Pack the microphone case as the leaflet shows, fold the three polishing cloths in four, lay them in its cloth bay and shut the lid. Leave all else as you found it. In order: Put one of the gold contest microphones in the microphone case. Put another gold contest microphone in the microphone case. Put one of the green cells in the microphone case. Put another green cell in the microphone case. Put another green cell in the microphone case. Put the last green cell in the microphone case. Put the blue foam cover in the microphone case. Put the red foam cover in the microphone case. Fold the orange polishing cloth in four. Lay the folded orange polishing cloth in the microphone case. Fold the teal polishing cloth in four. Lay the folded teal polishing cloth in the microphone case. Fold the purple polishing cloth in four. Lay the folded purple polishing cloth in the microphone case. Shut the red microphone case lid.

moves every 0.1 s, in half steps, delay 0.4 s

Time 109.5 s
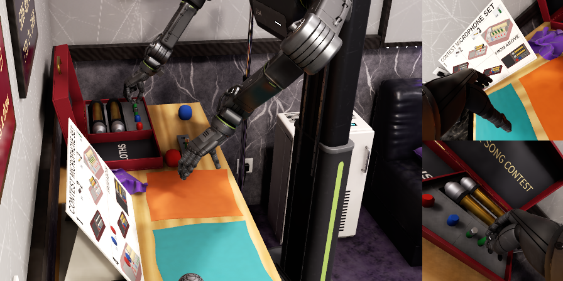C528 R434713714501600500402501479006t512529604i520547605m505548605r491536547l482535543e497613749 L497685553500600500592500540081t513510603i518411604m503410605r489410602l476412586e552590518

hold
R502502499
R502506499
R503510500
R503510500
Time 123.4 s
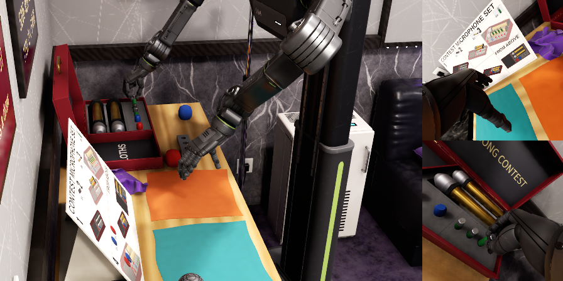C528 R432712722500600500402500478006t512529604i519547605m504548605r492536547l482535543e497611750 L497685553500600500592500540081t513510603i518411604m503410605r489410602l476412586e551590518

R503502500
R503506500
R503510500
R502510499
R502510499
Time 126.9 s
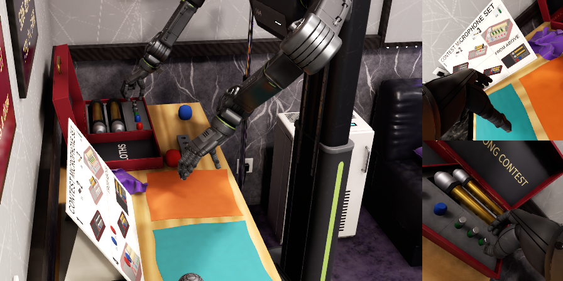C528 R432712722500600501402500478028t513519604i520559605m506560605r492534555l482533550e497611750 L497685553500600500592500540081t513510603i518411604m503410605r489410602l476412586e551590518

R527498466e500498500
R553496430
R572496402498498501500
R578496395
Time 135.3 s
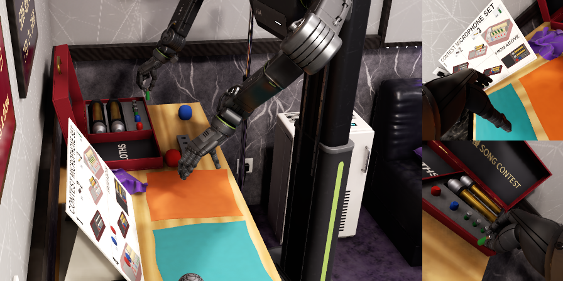C528 R444705725500600499403500477006t512530604i520549605m505548605r492536547l481535542e500599756 L497685553500600500592500540081t513510603i518411604m503410605r489410602l476412586e551590518

R473516493
R489518495
R500518497
R503510500
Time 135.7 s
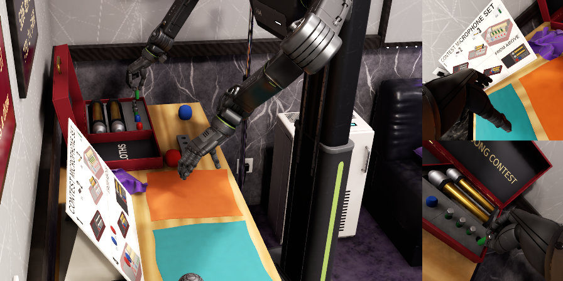C528 R433707731500600499403500478006t512530604i520549605m505548605r492536547l481535542e498603753 L497685553500600500592500540081t513510603i518411604m503410605r489410602l476412586e551590518

hold
hold
hold
hold
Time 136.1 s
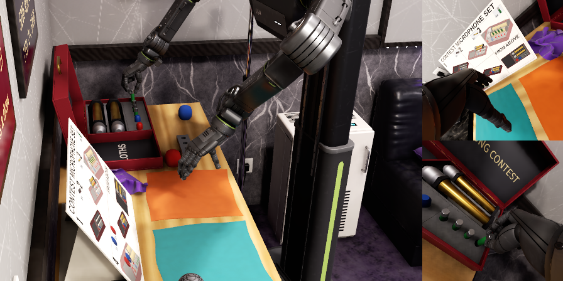C528 R430710731500600500403500478006t512530604i520549605m505548605r492536547l481535542e496607751 L497685553500600500592500540081t513510603i518411604m503410605r489410602l476412586e551590518

hold
R504498499
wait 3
R503498498
hold
R503500498
R504502499
R504504499
hold
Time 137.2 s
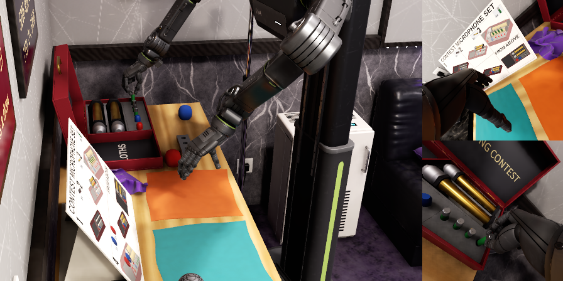C528 R430711731500600500403500478006t512530604i520549605m505548605r492536547l481535542e496608751 L497685553500600500592500540081t513510603i518411604m503410605r489410602l476412586e551590518

R502502499
R503502500
R503502500
hold
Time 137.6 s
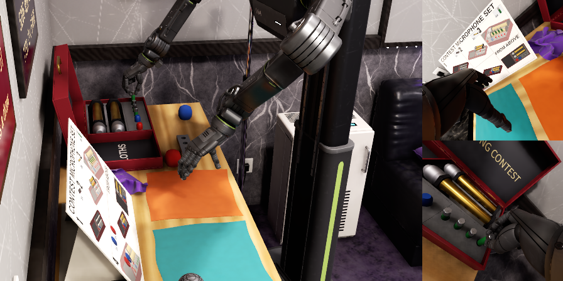C528 R430711730500600500403500478006t512530604i520549605m505548605r492536547l481535542e496609751 L497685553500600500592500540081t513510603i518411604m503410605r489410602l476412586e551590518

hold
hold
R502502499
R502508499
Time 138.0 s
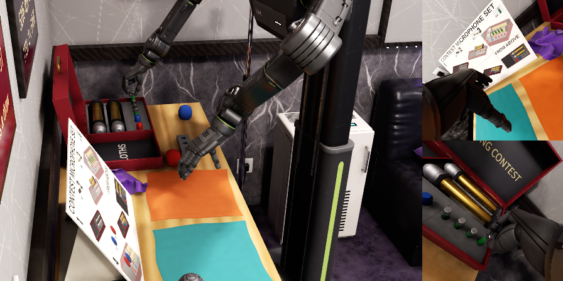C528 R430712730500600500403500478006t512530604i520549605m505548605r492536547l481535542e496609750 L497685553500600500592500540081t513510603i518411604m503410605r489410602l476412586e551590518

R503510500
R504510499
R503510500
R503510500
R502510499
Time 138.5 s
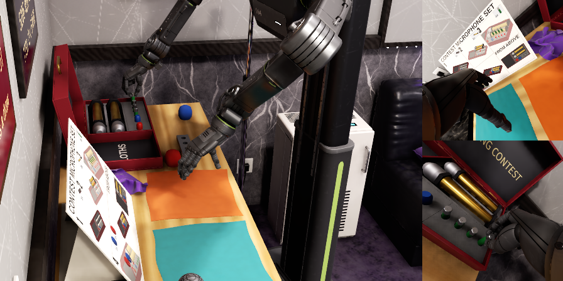C528 R430713730500600500403500478006t512530604i520549605m505548605r492536547l481535542e496610750 L497685553500600500592500540081t513510603i518411604m503410605r489410602l476412586e551590518

R503510498
hold
R503502500
R503500500
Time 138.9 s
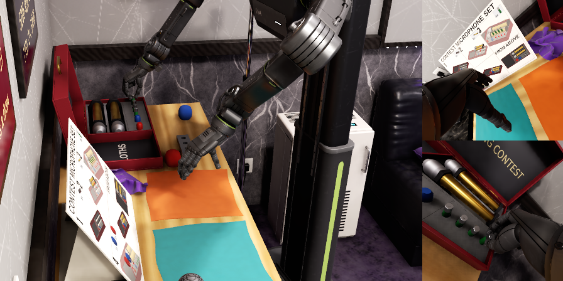C528 R430715731500600500403500478006t512530604i520549605m505548605r492536547l481535542e496612749 L497685553500600500592500540081t513510603i518411604m503410605r489410602l476412586e551590518

hold
hold
Rt502512496i499493498m500494498
Rt500504499i500497499m500498499
Rt500499500i500501500m500501500
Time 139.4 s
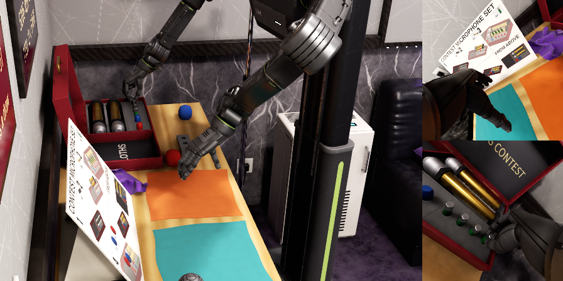C528 R430717730500600500403500478006t512530604i520549605m505548605r492536547l481535542e497614748 L497685553500600500592500540081t513510603i518411604m503410605r489410602l476412586e551590518

Rt500499500m500501500
Rt500499500i499502500m500502500
Rt500498500i500502500m500502500
Rt500494500i500506500m500506500r500499501l500500501
Rt500492500i500508500m500509500r500498503l501498502
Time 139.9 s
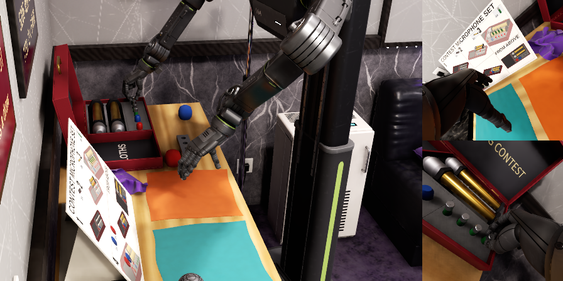C528 R430717730500600500403500478008t512529605i520549605m505549605r492536547l481535542e497614748 L497685553500600500592500540081t513510603i518411604m503410605r489410602l476412586e551590518

Rm500507500r500499505l500499503
Rr500499504l501499505
Rl500499504
Rr500500502
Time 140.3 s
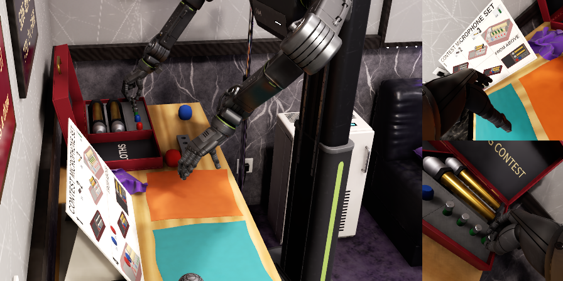C528 R430717730500600500403500478014t512526605i520553605m505552605r492536547l481535543e497614748 L497685553500600500592500540081t513510603i518411604m503410605r489410602l476412586e551590518

Rr500500502l500499502
hold
R503496500r500500502
R504484499l500501501
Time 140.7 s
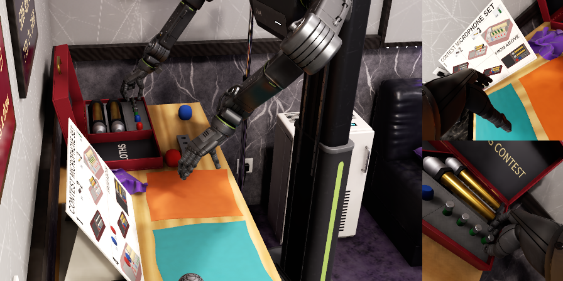C528 R430717730500600500403500478027t512520605i520559605m505559605r492534552l482533547e497614748 L497685553500600500592500540081t513510603i518411604m503410605r489410602l476412586e551590518

R504472499
R504462499
R504462499
R503472500
hold
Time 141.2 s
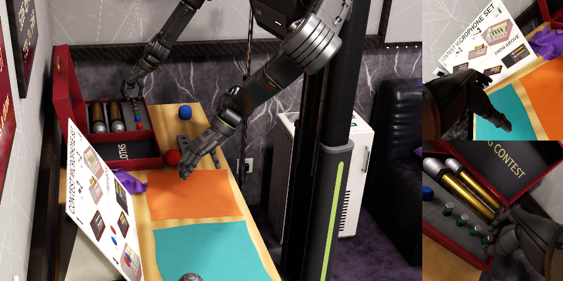C528 R430715730500600500403500478027t512519605i520559605m505559605r492534555l482533550e497613749 L497685553500600500592500540081t513510603i518411604m503410605r489410602l476412586e551590518

hold
hold
R546498489t500497500i500502500m500502500
R588496479e530476525
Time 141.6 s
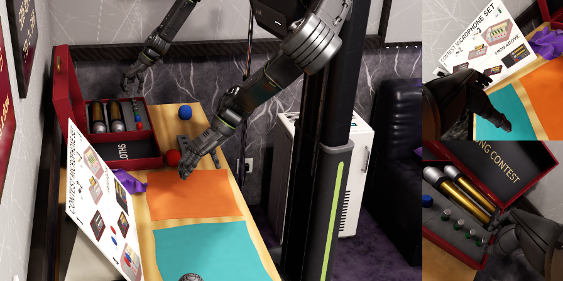C528 R431710730500600500402500478027t512519605i520559605m505559605r492534555l482533550e496607751 L497685553500600500592500540081t513510603i518411604m503410605r489410602l476412586e551590518

R620494471500500500500t500492500i500508500m500508500
R623490466t501498500i500502500m500502500
R625492465t501494500i500506500m500506500
R623492466t500499500i500501500m500501500
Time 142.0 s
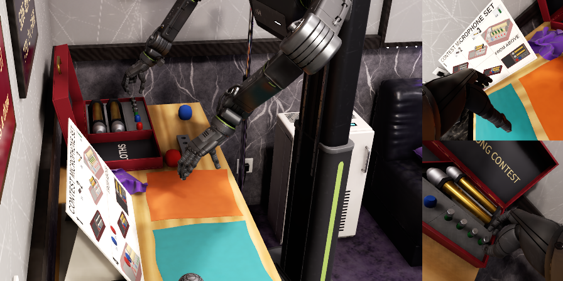C528 R434710729500600500402500478030t512518605i520560605m505560605r492534555l482533550e497607752 L496685553500600500592500540081t513510603i518411604m503410605r489410602l476412586e551590518

R623496469t500493500i500507500m500507500
R617498471t500498500i500502500m500502500
R597504478499500498500t500494500i500506500m500506500
R573510485t500498500i500502500m500502500
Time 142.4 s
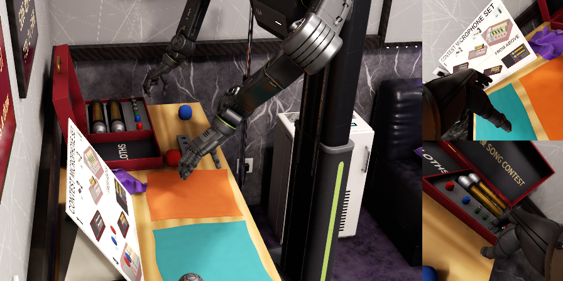C528 R456709723500600500402500478041t513513605i520566606m505566605r492534555l482533550e502600756 L497685553500600500592500540081t513510603i518411604m503410605r489410602l476412586e551590518

R549518492t500493500i500507500m500507500
R533522498t500492500i500508500m500508500
R519516499
R510508500
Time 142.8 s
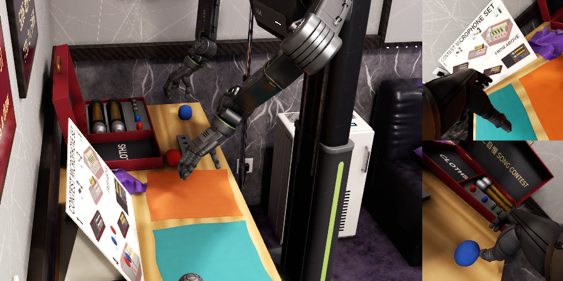C528 R474709718500600500402500478050t513508605i520571606m505571605r492534555l482533550e504598758 L497685553500600500592500540081t513510603i518411604m503410605r489410602l476412586e551590518

Rt500498500
hold
hold
R500510500t500502500m500499500
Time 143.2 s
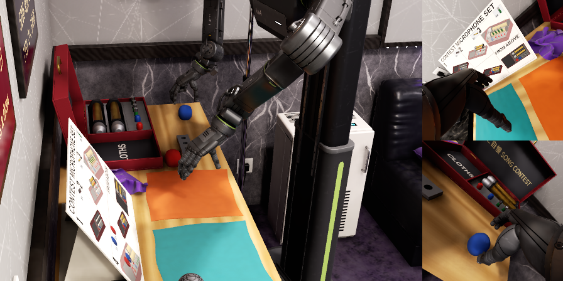C528 R480712718500600499402500478066t512500605i520579606m505579605r492534555l482533550e506602758 L497685553500600500592500540081t513510603i518411604m503410605r489410602l476412586e551590518

R501520502t500507501i500498501m500496500r500500499l501500499
R501528502t500502500i500500499m500499500r500500501l501500500
R501528502t500506501i500497500m500497500r500500499l500500499
R501528502t500497500i500502500m500501500r500500501l500500501
R502530499t500503500i500500501m500498500r499500500l500500499
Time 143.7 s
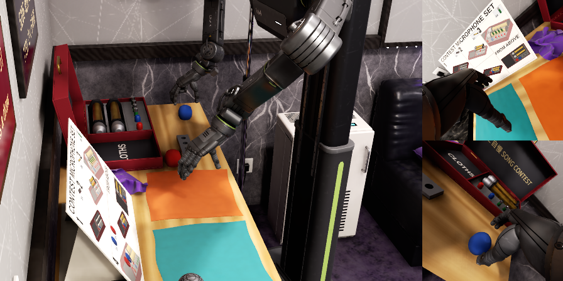C528 R480713717500600499402500478067t512500605i520579606m505579605r492534555l482533550e507602758 L497685553500600500592500540081t513510603i518411604m503410605r489410602l476412586e551590518

R501530502t500497499i500500499m500501500r500500501l500500501
R501528502i500498499
R503518500
hold
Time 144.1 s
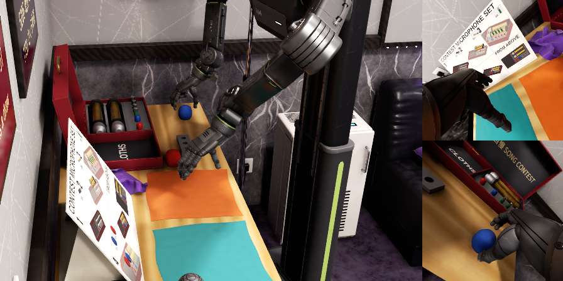C528 R480718718500600499402500478062t512503605i520579606m505577605r492534555l482533550e509607757 L497685553500600500592500540081t513510603i518411604m503410605r489410602l476412586e551590518

hold
hold
hold
hold
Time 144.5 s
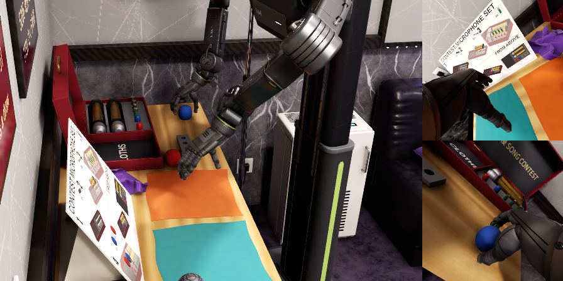C528 R480723718500600499402500478064t512501605i520577605m505577605r492534556l482533550e511612756 L497685553500600500592500540081t513510603i518411604m503410605r489410602l476412586e551590518

R500500500
R500500500501500502500
hold
R501500502
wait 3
Rt500505500i500494500m500495500
